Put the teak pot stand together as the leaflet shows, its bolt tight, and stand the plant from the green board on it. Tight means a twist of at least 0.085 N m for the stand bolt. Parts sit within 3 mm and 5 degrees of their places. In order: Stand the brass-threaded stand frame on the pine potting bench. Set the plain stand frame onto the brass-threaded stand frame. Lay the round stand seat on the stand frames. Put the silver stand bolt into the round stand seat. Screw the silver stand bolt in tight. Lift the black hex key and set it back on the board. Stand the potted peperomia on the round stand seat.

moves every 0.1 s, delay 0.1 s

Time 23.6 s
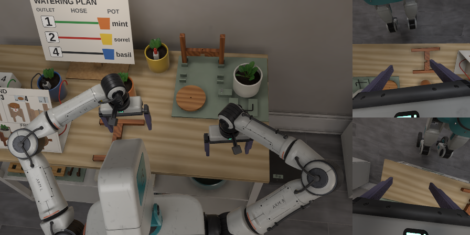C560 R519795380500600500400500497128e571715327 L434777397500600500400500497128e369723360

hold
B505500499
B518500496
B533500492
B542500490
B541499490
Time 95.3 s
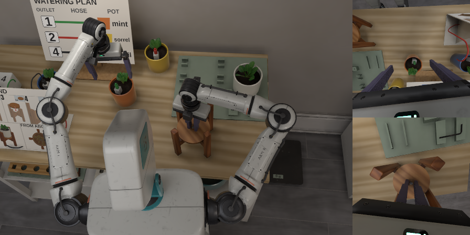C560 R489807412500600500595500468019e558742383 L412777455500600500400500500128e380730390

R500501500500489500500
hold
R500500500500500500481
hold
hold
hold
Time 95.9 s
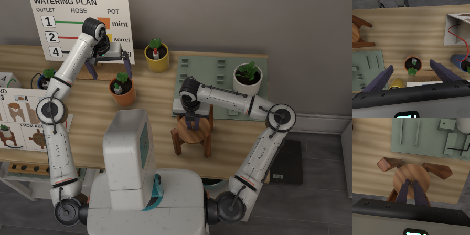C560 R489807412500600500599500487019e558744384 L412777455500600500400500500128e380730390

hold
hold
R500500500500504500500
R500500500500523500500e500495498
R500500500500544500500
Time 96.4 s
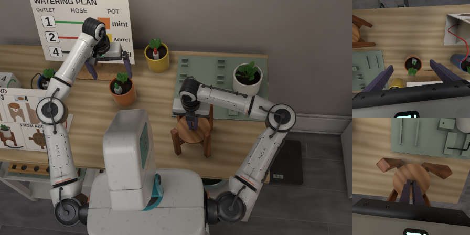C560 R489807412500600500599500484009e558744384 L412777455500600500400500500128e380730390

R500500500500553500500
R500500500500554500500e499490497
R499500500500555500500
R499500500500555500500
R500500500500555500500e499491497
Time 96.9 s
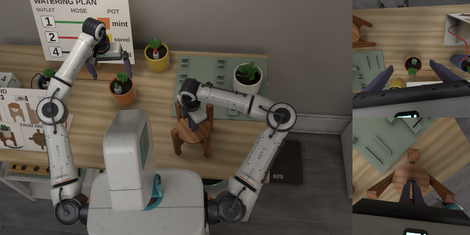C560 R489807412500600500545500411009e558739382 L412777455500600500400500500128e381730390

R500500500500555500500
R500500500500555500500e497490497
R500500500500555500500
R500500500500555500500
R500500500500554500500e496488497
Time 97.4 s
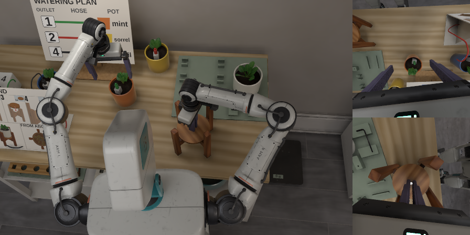C560 R489807412500600500445500416009e557735381 L412777455500600500400500500128e380731390

R500500500500554500500
R500500500500555500500
R500500500500555500500e495488496
R500500500500555500500
R500500500500555500500
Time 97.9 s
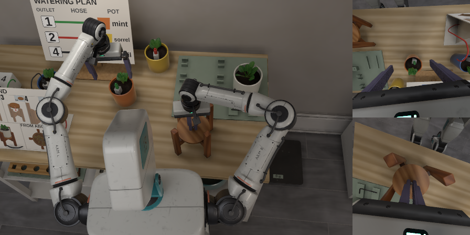C560 R489807412500600500400500504009e555729379 L412777455500600500400500500128e380730390

R500500500500555500500e493487495
R500500500500555500500
R500500500500555500500
R500500500500555500500e492486494
R500500500500551500510
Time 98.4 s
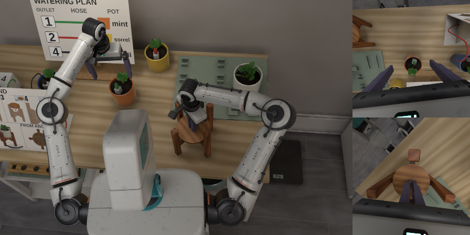C560 R489807412500600500445500583009e552722376 L412777455500600500400500500128e380730390

R500500500500531500500
R500500500500511500500
hold
hold
hold
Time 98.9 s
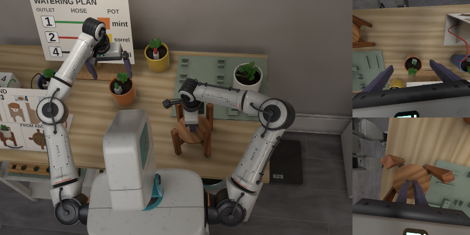C560 R489807412500600500502500600019e550718374 L412777455500600500400500500128e380731390

hold
hold
R500500500500477500500e503504502
R500500500500454500500
R500500500500446500500
R500500500500446500500e506513505
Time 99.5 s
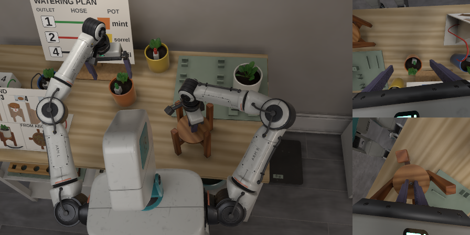C560 R489807412500600500458500591019e551721375 L412777455500600500400500500128e380730390

R500500500500446500500
R500500500500446500500
R500500500500446500500e504510505
R500500500500446500500
R500500500500446499500
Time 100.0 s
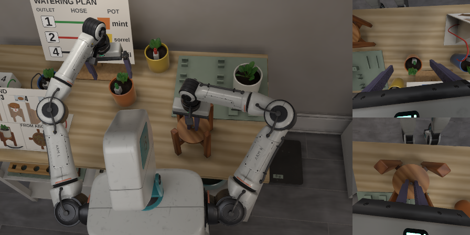C560 R489807412500600500401500511019e555728378 L412777455500600500400500500128e380730390

R500501500500446499500e502510504
R500500500500446500500
R500500500500445500500e503509503
R500500500500445500500
R500500500500446500500
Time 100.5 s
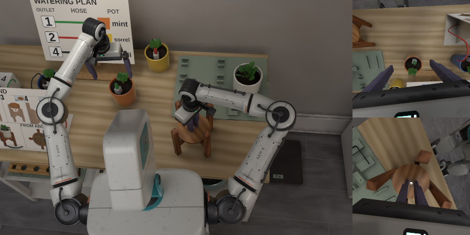C560 R489807412500600500440500420019e557734380 L412777455500600500400500500128e380730390

R500500500500446500500e502508502
R501500500500450500500
R500500500500469500500
R500500500500489500500
R500500500
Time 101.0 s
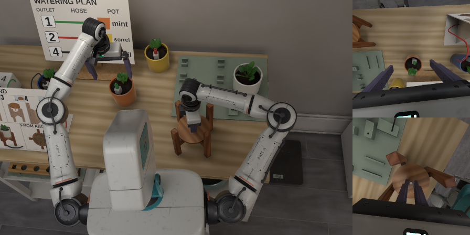C560 R489807412500600500514500401019e558738382 L412777455500600500400500500128e380731390

R500500500500500500481
hold
hold
hold
hold
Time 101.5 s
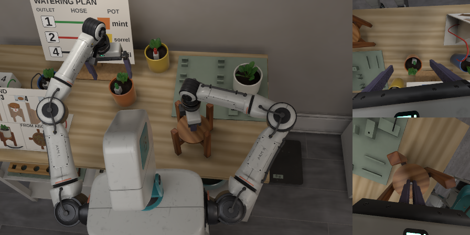C560 R489807412500600500515500401009e558738382 L412777455500600500400500500128e380731390

hold
R500500500500504500500
R500500500500523500500
R500500500500544500500e497491498
R500500500500553499500
R500500500500555499500e497489497
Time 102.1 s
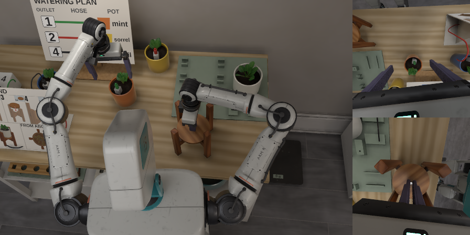C560 R489807412500600500470500405009e557737381 L412777455500600500400500500128e380730390

R500500500500555500500
R500500500500555500500e497489496
R500500500500555500500
R500500500500555500500
R500500500500554500500e496488496
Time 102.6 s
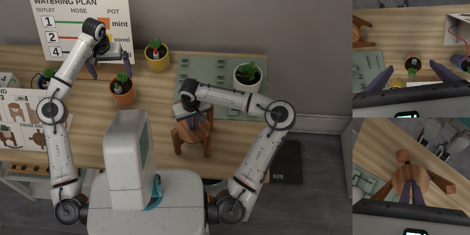C560 R489807412500600500402500478009e556731380 L412777455500600500400500500128e380731390

R500500500500554500500
R500500500500555500500
R500500500500555500500e494487495
R500500500500555500500
R500500500500555500500
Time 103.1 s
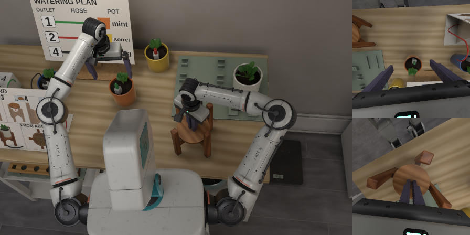C560 R489807412500600500431500573009e554725377 L412777455500600500400500500128e380730390

R500500500500555500500e491485494
R500500500500551500510
R500500500500532499500
hold
R500500500500502500500
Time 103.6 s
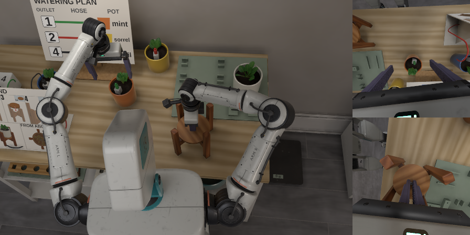C560 R489807412500600500504500600009e550718374 L412777455500600500400500500128e380730390

hold
hold
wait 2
R499483500501500502500
R499465500501500505500
R498454500501501508500
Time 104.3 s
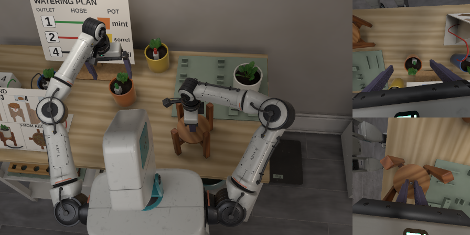C560 R488805412499600500505500600019e551718373 L412777456500600500400500500128e380730390

R499451501501501509500e515494481
R506457505501500509500e515498483
R516467509500500508500e518505486
R530481516500501509500e524514489
R539493521501501510500e528521490
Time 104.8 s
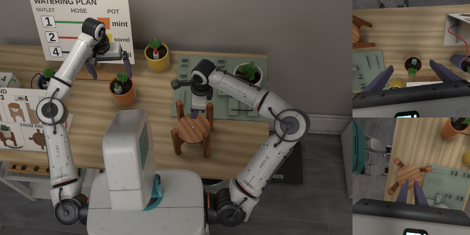C560 R491782414483599502506499600019e560717364 L412777455500600500400500500128e380731390

R544503524501501510500e528525491
R545509524501501509500e524526492
R545513524501500509500e520526494
R544516523501500510500e517525496
R543518523501501510500e513523498
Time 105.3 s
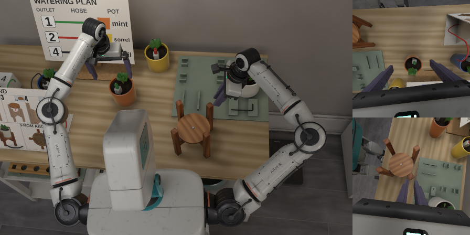C560 R512782426466594503507499600019e574730360 L412777455500600500400500500128e380731390

R542520522501501510500e509521501
R540524522501501509500e506522505
R537528521502501509500e506529508
R531535517502501510500e504528510
R524541513501501510500e501526510
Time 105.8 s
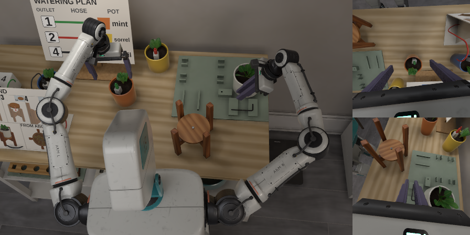C560 R536795440447584505508500600019e579744362 L412777455500600500400500500128e380730390

R512546508501501509500e502527506
R503549503501501509500e503529503
R500544501501501508500e502528503
R499535501501501506500e501524501
R499521500501500504500e501517499
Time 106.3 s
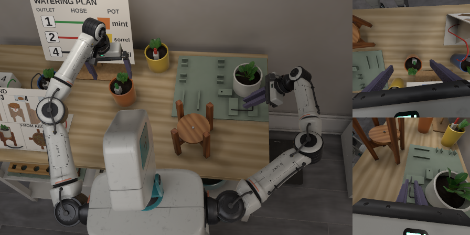C560 R543819444432573506509501600019e580759366 L412777455500600500400500500128e380731390

R500510500
hold
R499501500
hold
hold
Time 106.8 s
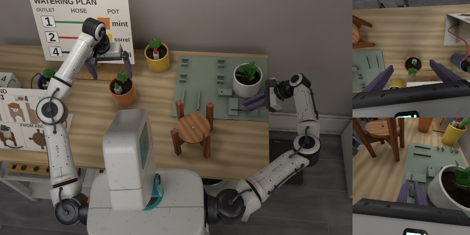C560 R542825444430571506509500600019e580764366 L412777455500600500400500500128e380730390

hold
R500511500500501500500
R500520500
R500516500
R500507501
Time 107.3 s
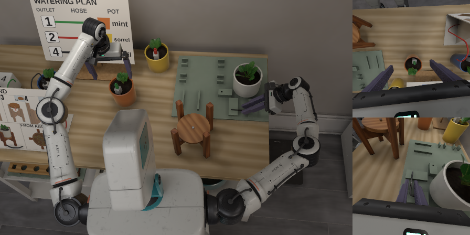C560 R542831443430571507510500599019e580766366 L412777455500600500400500500128e380730390

hold
hold
R500501500500500500482
hold
R500500500
hold
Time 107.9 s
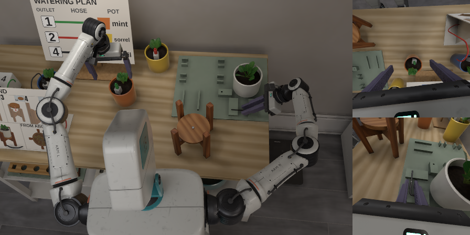C560 R542832444430571507510500599019e579767367 L412777455500600500400500500128e380730390

hold
hold
R500498500
R500488500
R500479500
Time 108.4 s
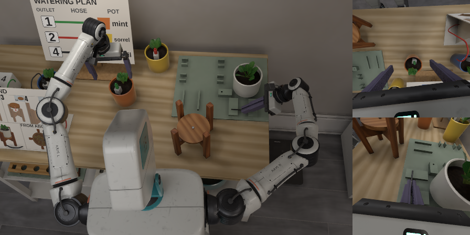C560 R542831444430571507510500599005e579767367 L412777455500600500400500500128e380730390

R500483499
R500494499
hold
hold
R499493500504495499500
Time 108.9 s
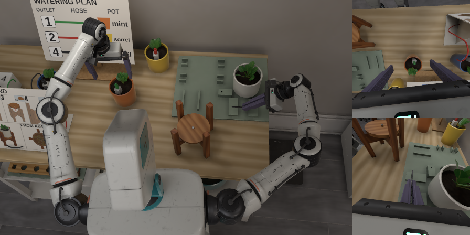C560 R542826444430571507510500599005e580764365 L412777455500600500400500500128e380730390

R500487500508489498500
R500484499510486498500
R500483499510485499500
R500483499510485499500
R500483499510485498500
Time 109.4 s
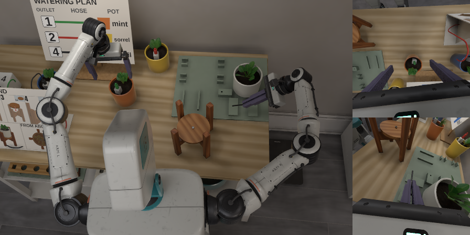C560 R542818443430571503488484598005e579763367 L412777455500600500400500500128e380730390

R500483499510485499500
R500482499510485499500
R500483499511485499500
R499482499511485500500e495490506
R498483498510485500500e495491505
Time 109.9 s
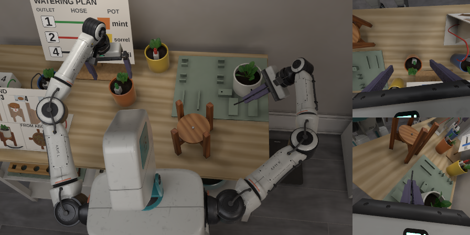C560 R542808443431573498461466585005e577760370 L412777455500600500400500500128e380730390

R497483498510485500500
R495484497510485500500
R494485496510485500500
R492485495510484500500
R490485495510484501500
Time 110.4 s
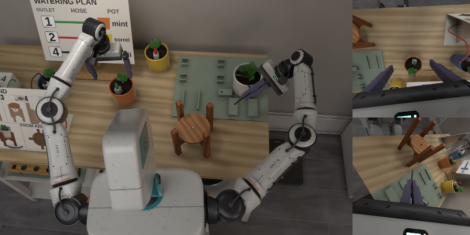C560 R540800441432573492439451563005e575756372 L412777455500600500400500500128e380730390

R489487495510485501500
R489488494510485501500
R489488493510485501500
R488489493510485502500
R488490493510485502500e499493501
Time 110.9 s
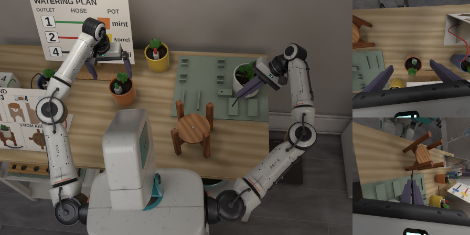C560 R534792438434574487427440532005e574754372 L412777455500600500400500500128e380730390

R487490493509485502500e498494500
R486490493509485502500
R486491493510484502500
R487492493510484503500
R487492493510485503500
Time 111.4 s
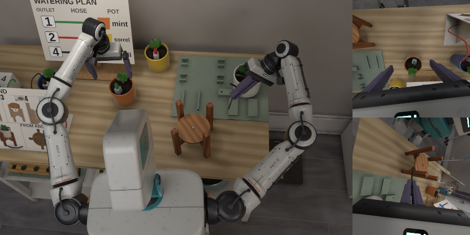C560 R527788434435574482424435501005e573752373 L412777455500600500400500500128e380731390

R486492493509485503500
R486492493509485503500
R485493492509485503500
R486493492510485504500
R486493492509484504500
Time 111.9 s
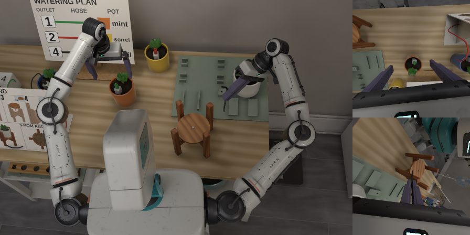C560 R520783430437574477433433468005e573752373 L412777455500600500400500500128e380731390

R485494492509484504500e497497503
R485494493509485504500
R486493493509485504500
R486494492509485504500
R485495492509485505500
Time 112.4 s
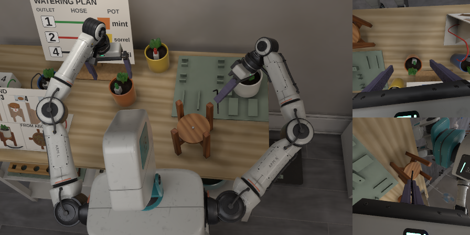C560 R511779425439574471455438436005e571752375 L412777455500600500400500500128e380730390

R485495492509485505500
R485495492509485505500
R485495492509485505500
R485496492508485506500
R484497492508485506500e495499505
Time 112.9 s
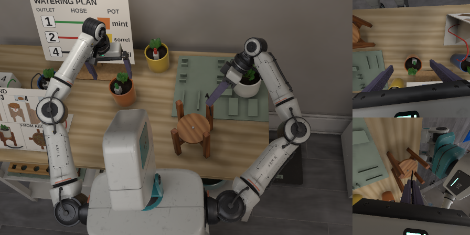C560 R503777420441574466482447417005e569752377 L412777455500600500400500500128e380730390

R484498492509485506500e496499504
R485498492509485506500e496501504
R485500492508485506500
R485502493508485506500
R485503493509485506500
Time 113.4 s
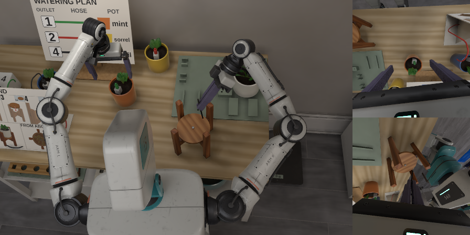C560 R495776416443573461513461409005e567753380 L412777455500600500400500500128e380730390

R487506493508486506500
R490507494506488506500
R495505497504493504500
hold
hold
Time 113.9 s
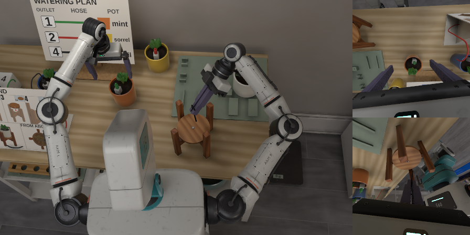C560 R490779413445572458535474410005e564756382 L412777455500600500400500500128e380730390

hold
R498505499502495502500
R496511498505490504500
R496515498507487506500
R498516498508486507500e498508503
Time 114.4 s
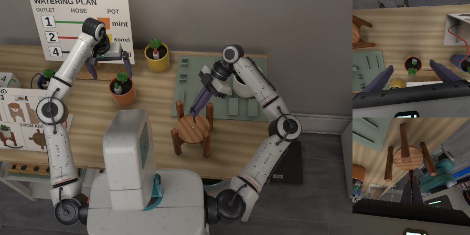C560 R489782412446572456545480413005e564758382 L412777455500600500400500500128e380730390

R500516499508486507500e498508503
R500516499507486507500e497509503
R500516499506488506500e498509502
R501514500505491505500
R501508500503495503500
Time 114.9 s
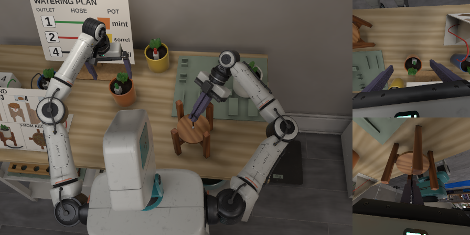C560 R488791412448571452567498425005e563763384 L412777455500600500400500500128e380731390

R500504500501498501500
hold
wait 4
R500501499
R499503499
R499504499500499500500
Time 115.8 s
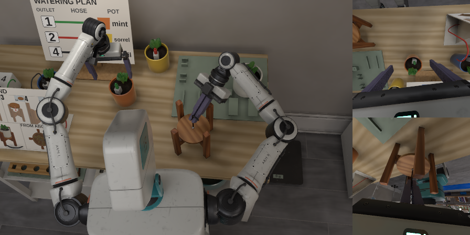C560 R488793412449571451569500428005e563765384 L412777455500600500400500500128e380731390

R500504500
R500504500
R500504500
hold
hold
